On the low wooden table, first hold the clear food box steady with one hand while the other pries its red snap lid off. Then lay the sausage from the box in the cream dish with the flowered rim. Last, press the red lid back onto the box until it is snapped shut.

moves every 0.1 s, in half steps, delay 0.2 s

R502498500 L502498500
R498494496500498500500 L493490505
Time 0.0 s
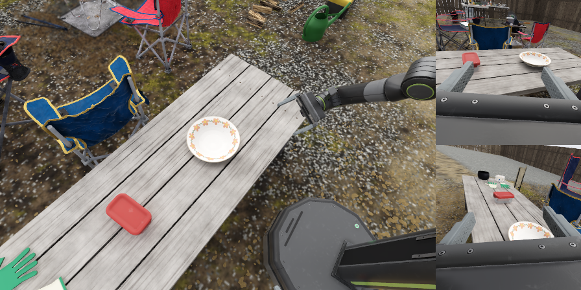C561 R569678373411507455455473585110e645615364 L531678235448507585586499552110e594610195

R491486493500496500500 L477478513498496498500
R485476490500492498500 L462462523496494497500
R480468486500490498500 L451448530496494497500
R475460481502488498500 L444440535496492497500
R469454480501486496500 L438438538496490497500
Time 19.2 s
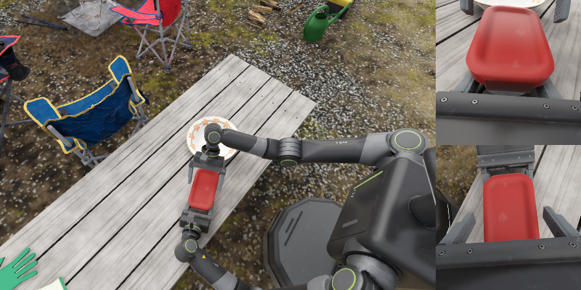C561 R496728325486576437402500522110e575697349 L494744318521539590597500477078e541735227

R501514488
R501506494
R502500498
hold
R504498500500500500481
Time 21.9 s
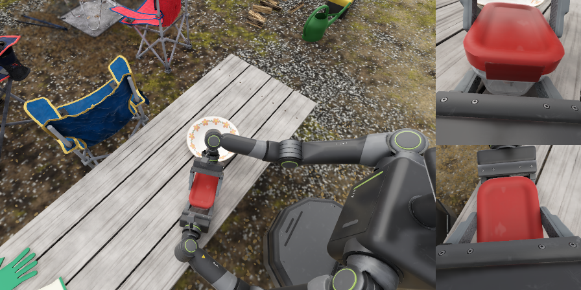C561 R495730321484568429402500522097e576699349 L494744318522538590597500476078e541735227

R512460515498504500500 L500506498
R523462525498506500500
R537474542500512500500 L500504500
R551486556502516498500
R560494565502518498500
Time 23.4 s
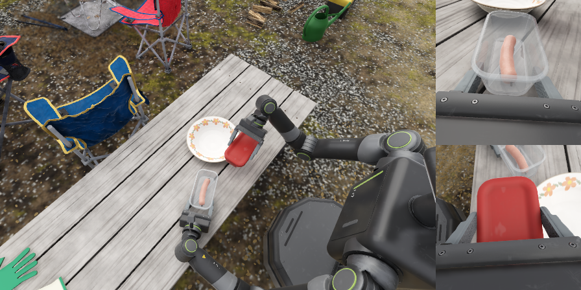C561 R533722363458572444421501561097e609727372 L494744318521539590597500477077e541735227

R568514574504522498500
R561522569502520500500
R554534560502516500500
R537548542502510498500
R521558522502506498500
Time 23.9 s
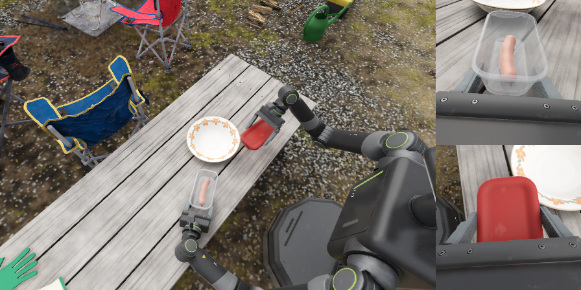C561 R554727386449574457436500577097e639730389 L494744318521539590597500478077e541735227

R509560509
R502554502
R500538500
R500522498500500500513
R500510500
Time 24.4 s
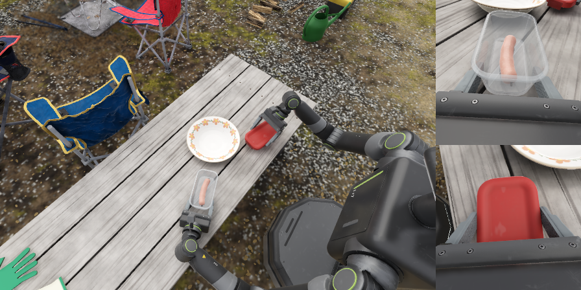C561 R558742390448575460439500579097e645734384 L494744318521539590597500478077e541735227

hold
hold
hold
hold
hold
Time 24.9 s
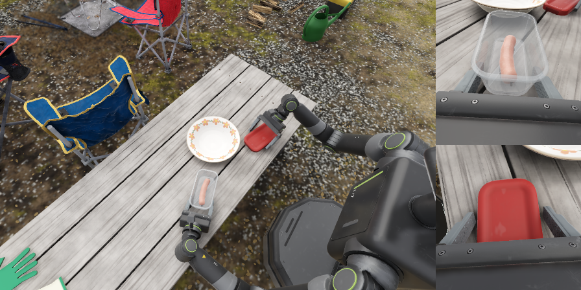C561 R558744390448575460439500579110e645735384 L494744318521539590597500478077e541735227

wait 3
R498498498
hold
R500500498
hold
hold
R500474500
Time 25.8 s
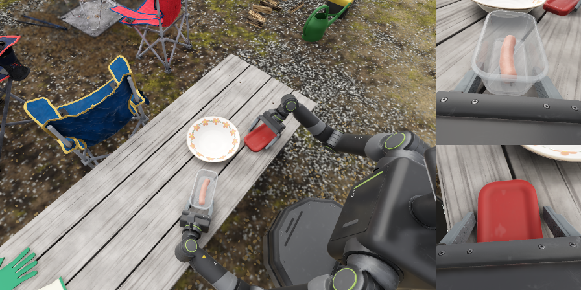C561 R557745390448575460439500579110e645735383 L494744318521539590597500478077e541735227

R500450498500500502460
R495434495500500502460
R488426487500500500460
R473436475500498502500
R457454461500494504460
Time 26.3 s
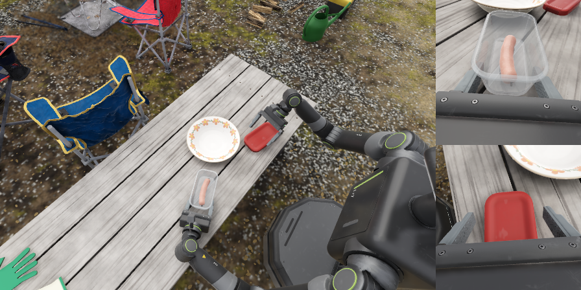C561 R556731389447575460439500579096e641730388 L494744318521539590597500478077e541735227

R443472445500492502460
R433484434500490502467
R429490432500486502500
R429494432502484500500
R429496432504482498500 L502504498
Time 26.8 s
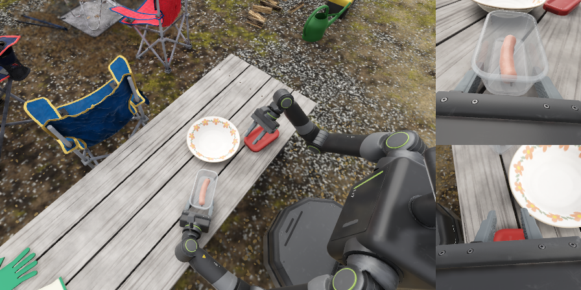C561 R541724376449574456434498575034e624730381 L494744318520539590597500478077e541735227

R431498432506480497500
R433500432507476495500
R433502432507474495500
R433504434509472495500
R438506439511470495500
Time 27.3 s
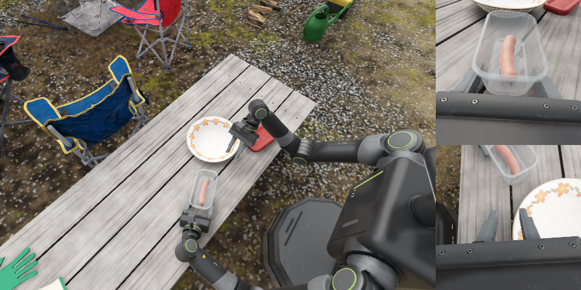C561 R519724355463578450418498557034e596722361 L494744318520539590597500478077e541735227

R443506443511472495500
R445508446511472495500
R452508453513474494500
R459506463511478495500
R471504473508482497500
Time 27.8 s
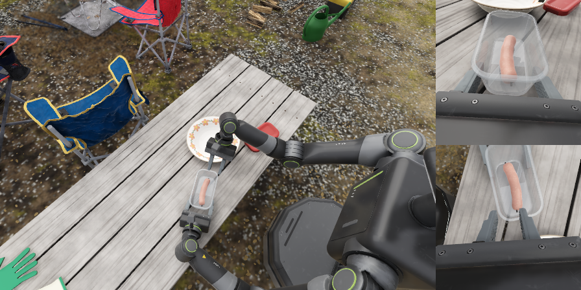C561 R504726340481585451406499534034e582708353 L494744318520538590598500478077e541735227

R482502482506488497500
R491500493
hold
R502500502500500502500
hold
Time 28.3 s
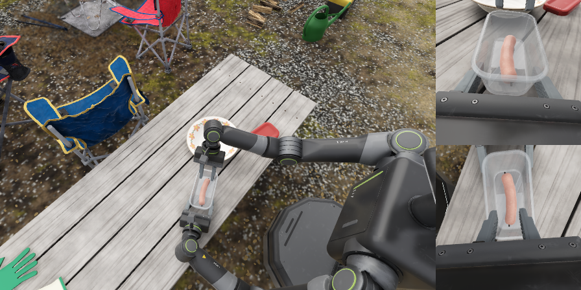C561 R498727334490588454403501522034e574694350 L494744318520538590598500478077e541735227

R502498500
hold
hold
hold
R504498501
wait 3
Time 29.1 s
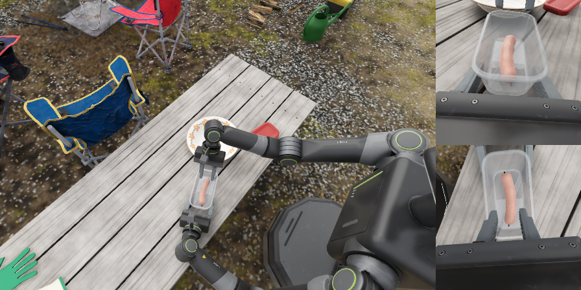C561 R498727335490588454403500522034e574695350 L494744318520539590598500478077e541735227

R497512494
R495526489
R494534485
R494540481
R495542476
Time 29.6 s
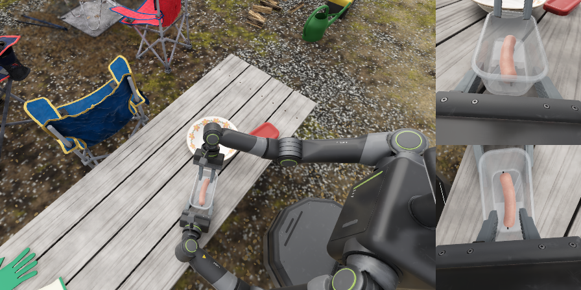C561 R496733333490588454403500522034e574695348 L494744318520539590598500478077e541735227

R497540478
R498534482
R498526486
R501518488
R501514492
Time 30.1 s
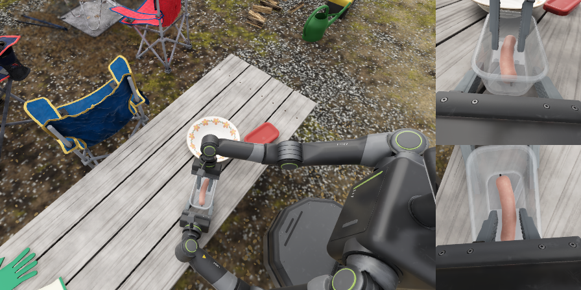C561 R495743327490588454402500522034e573694345 L494744318520539590598500478077e541735227

hold
hold
R504498500
R504498500500500500482
hold
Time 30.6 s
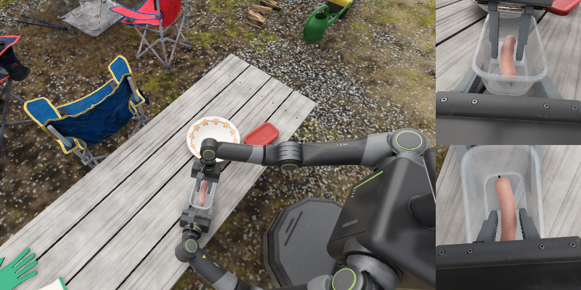C561 R494745326490588454403500522034e573694344 L494744318520539590598500478077e541735227

hold
hold
hold
hold
hold
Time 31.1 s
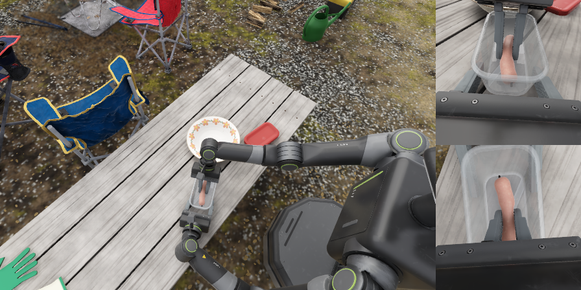C561 R495745326490588454402500522017e573694344 L494744318520539590598500478077e541735227

hold
R504484501
R504464501
R502442500500500500497
R502426500500500500496
R504420500500500500508
R504426500
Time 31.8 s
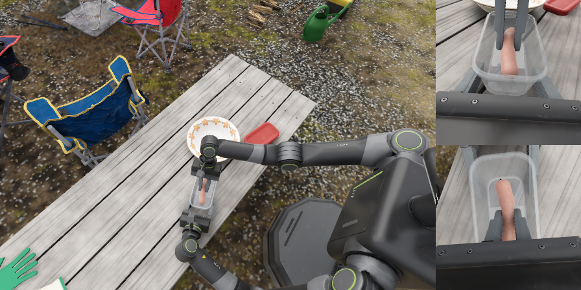C561 R495738326490588454403500522017e573694344 L494744318520538590597500478077e541735227

R502442504
R502472504
hold
R504498500
hold
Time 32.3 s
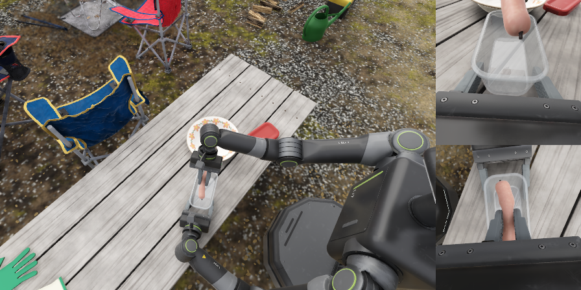C561 R495722327490588454403500522016e572689346 L494744318520538590598500478077e541735227

hold
L502498500500500500500
hold
hold
hold
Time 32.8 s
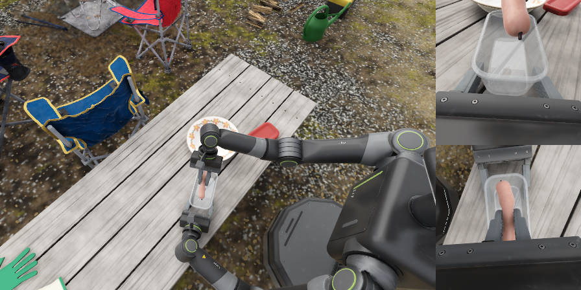C561 R495722327490588454403500522016e572690346 L494744318520538590598500478077e541735227

hold
R505488505500502500500
R506478515500504500500
R508478535498510502500
R511482557496518502500
R516488579494526503500
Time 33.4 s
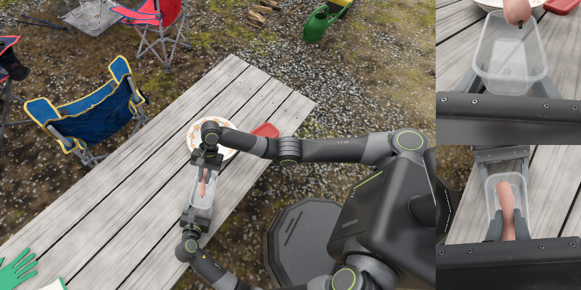C561 R495719330487588454404500526016e572691348 L494744318520539590597500478077e541735227

R517496593495530505500
R518504597494530503500
R511502559496518500500
R506500517500506500500
hold
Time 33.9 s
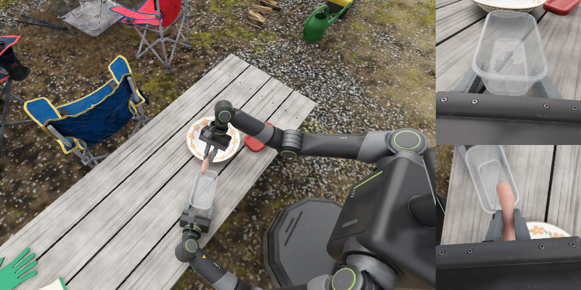C561 R499718352475585455413500549016e579699361 L494744318520539590598500478077e541735227

hold
R502498500
hold
hold
hold
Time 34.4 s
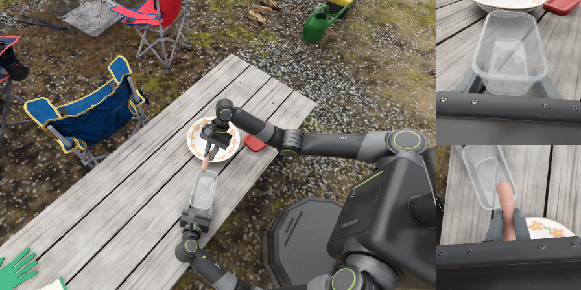C561 R499718352474586456413499549016e579699360 L494744318520539590598500478077e541735227

hold
hold
R507504525498508502500
R511510553496516502500
R513516573496522502500
R514516585496526502500
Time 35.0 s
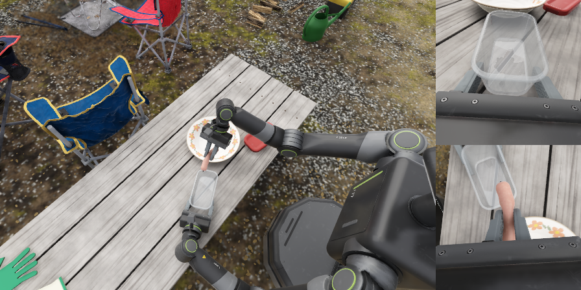C561 R500718354473586456414499551016e580700361 L494744318520538590597500478077e541735227

R517520591494526503500
R517520589497526504500
R513528575497524504500
R511538557498518502500
R508550533498510500500
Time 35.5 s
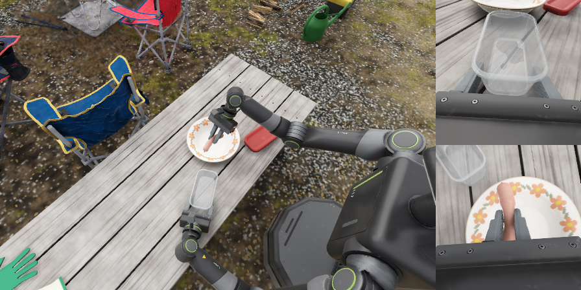C561 R504725379459583461430499571016e590706376 L494744318520539590598500478077e541735227

R504556514
R502556504
R502548500
R502534500
R502520500500502502526
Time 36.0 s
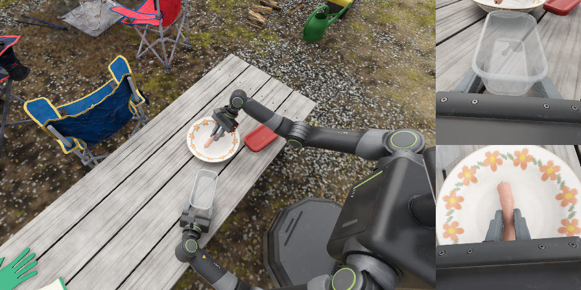C561 R505739386457582462435500576016e594710376 L494744318520538590597500478077e541735227

hold
R502500500500500500500
hold
hold
hold
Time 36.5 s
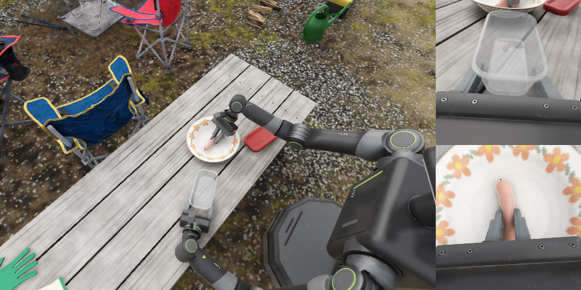C561 R505744386456582463435500576016e594711375 L494744318520538590598500478077e541735227

hold
hold
hold
hold
R502474500
R504450500500500500540
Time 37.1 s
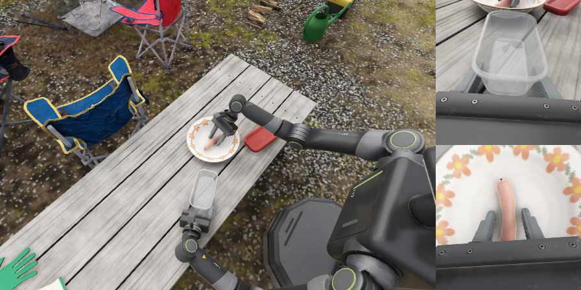C561 R505744386456582463435500576042e594711375 L494744318520538590598500478077e541735227

R510434501500500500540
R519430504500500500540
R539440509500500502540
R562458515498502502540
R581476520496502502534
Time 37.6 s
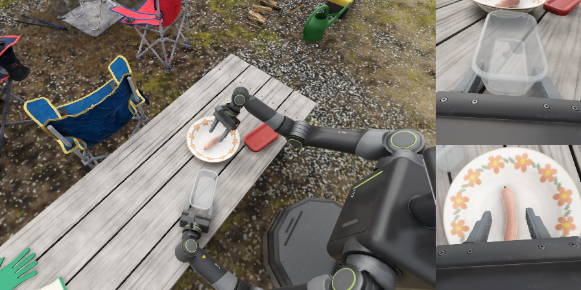C561 R507731386456582463435500576062e594709378 L494744318520538590597500478077e541735227

R594488525496502502500
R600496524496502502500
R600500524
R598502524496500502500
R598504524496502502500
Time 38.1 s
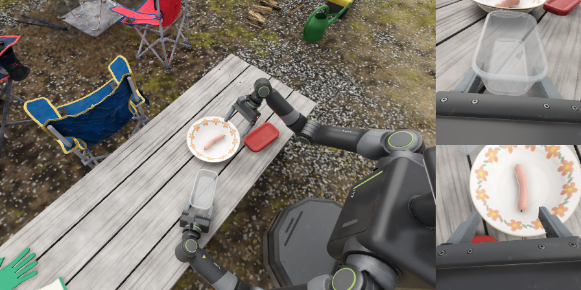C561 R532724392453580463437499578109e615720388 L494744318520538590598500478077e541735227

R600506526496502502500
R598508524496502502500
R593512523496502502500
R587512522
R571510518498500502500
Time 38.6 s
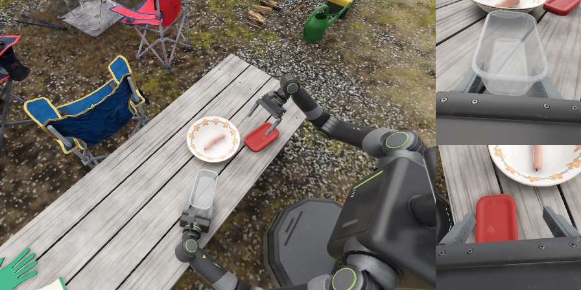C561 R556725398450578462439500579110e639723396 L494744318520539590597500478077e541735227

R550508512
R527504505
hold
hold
hold
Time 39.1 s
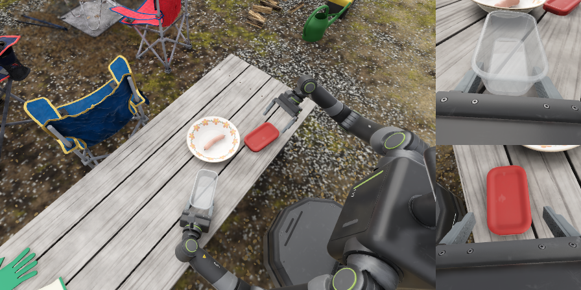C561 R573728402449577461439500579110e661720401 L494744318520539590597500478077e541735227

hold
R493514493
R486528486
R480538482
R477540481
R477538479
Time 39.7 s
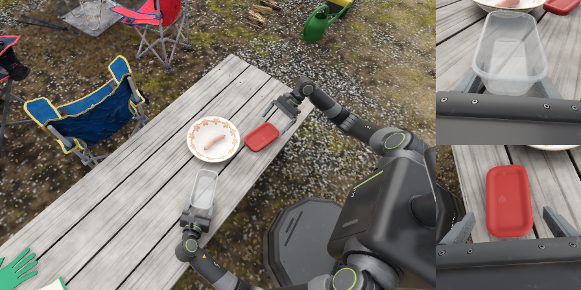C561 R571732400449577461439500579110e658725397 L494744318520539590597500478077e541735227

R477534481
R480528484
R484524486
R489518489
R493512493
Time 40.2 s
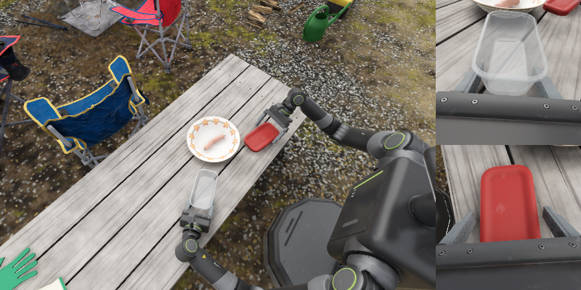C561 R564742396449577461439500579110e651732388 L494744318520539590597500478077e541735227

R496506497
hold
hold
R502498500500502500481
hold
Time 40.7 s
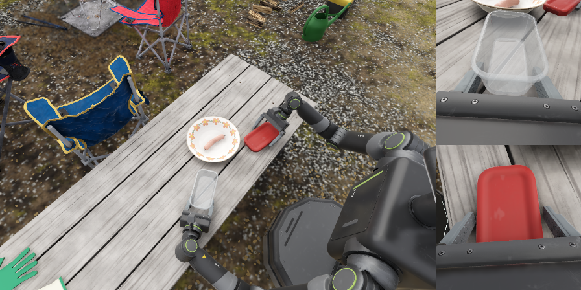C561 R562745394449577461439500579110e650733387 L494744318520539590597500478077e541735227

hold
hold
hold
hold
hold
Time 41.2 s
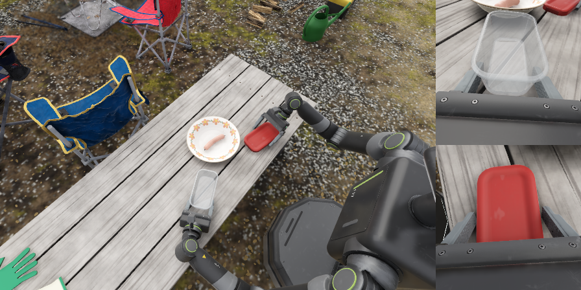C561 R562745394449577461440500580097e650733387 L494744318520539590597500478077e541735227

hold
R502472498500500500492
R500444498
R493426495500498502500
R488422485498494502500
R472434469496490502500
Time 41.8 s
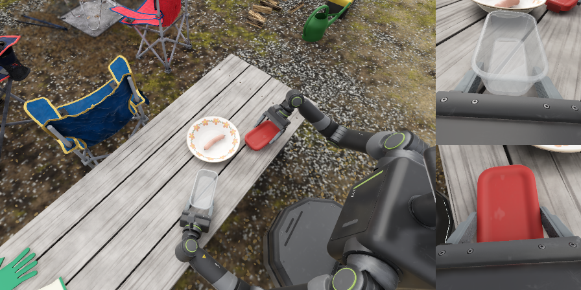C561 R562737394449577461440500580097e648730391 L494744318520539590598500478077e541735227

R456452453494486503500
R442468439494482503500
R433480432493480505500
R431484428493480505500
R431486428493480505500
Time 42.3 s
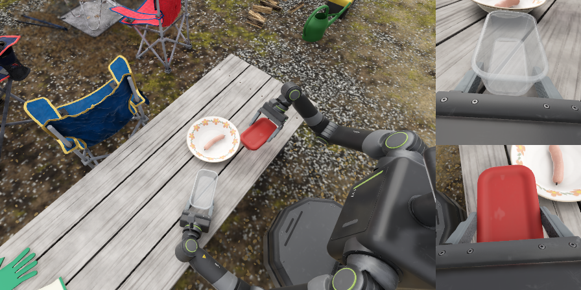C561 R552724384452574453431501573097e633728389 L494744318520539590597500478077e541735227

R430488426493480505500
R431490428493480507500
R433490430493478507500
R433492428493478505500
R433494428493480505500
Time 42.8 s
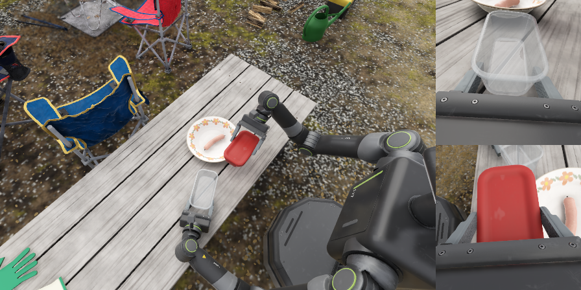C561 R530720362460567437417502555097e605724372 L494744318520539590597500478077e541735227

R433494430495480505500
R433496432493480507500
R433498432493480507500
R438500437493482505500
R443500443495484505500
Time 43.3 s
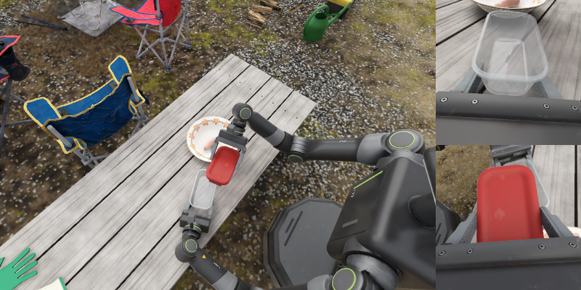C561 R511720342472561425407502536097e588713360 L494744318520538590597500478077e541735227

R454504453497488504500
R466510466496490502500
R479516480496494502500
R491514491
R500508496
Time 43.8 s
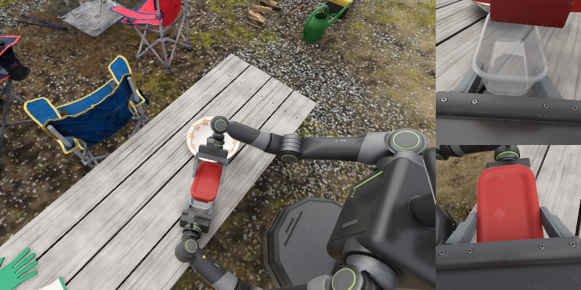C561 R497722329482556419403501522097e578699356 L494744318520538590597500478077e541735227

R502500500
hold
hold
R504504501500500500490
R502512502
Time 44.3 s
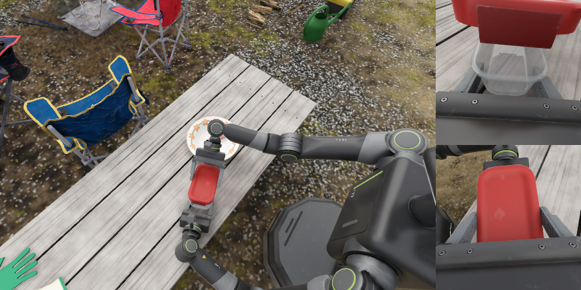C561 R496724328481556419403500522097e578699356 L494744318520538590598500478077e541735227

R502516500
R502514498
R503512494
R501508492
R501504490502500500500
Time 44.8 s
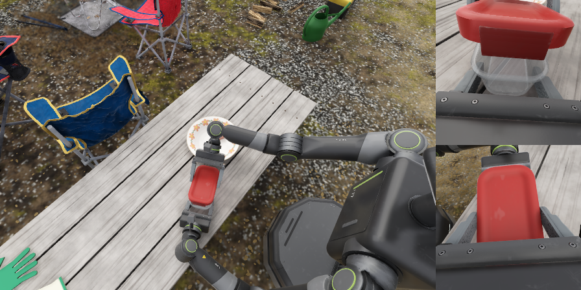C561 R496728328481556419403500522097e578699355 L494744318520538590598500478077e541735227

R501502490506500499500
R501502488508500499500
R501506490510500499500
R503508490514498498500
R503510490514498498500
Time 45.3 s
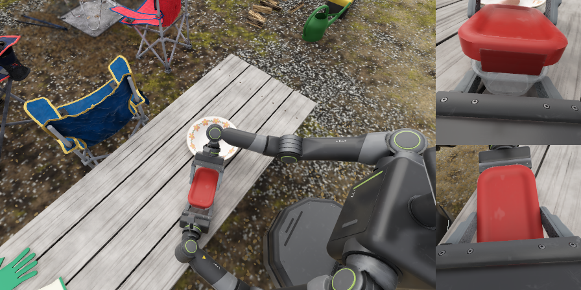C561 R495729326482560422403500523097e577699354 L494744317520538590598500478077e541735226

R503510492514500498500
R503510494512500499500
R501510496508500499500
R502512498506500497500
R504516500
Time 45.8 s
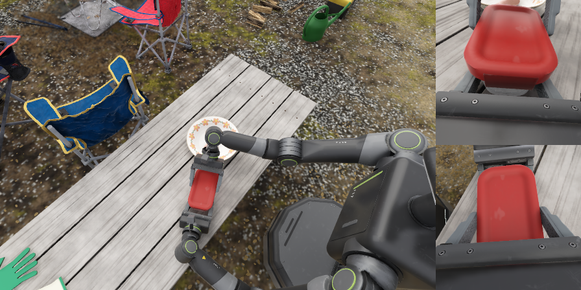C561 R495733325484572432402500522097e576698350 L494744317520538590598500478077e541735226

R504522501
R504528501502500500500
R504534501
R504536501
R504536501
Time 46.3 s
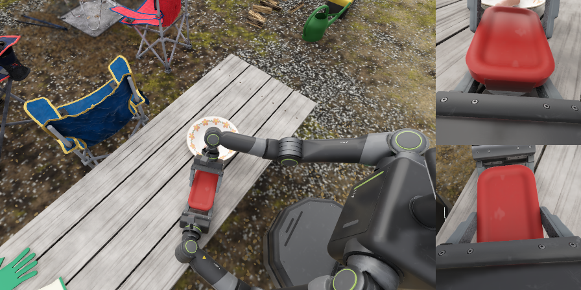C561 R495734326485572433402500522097e576697351 L494744317520539590598500478077e541735227

hold
hold
R504522501
R504512501
R504504501
R504498501
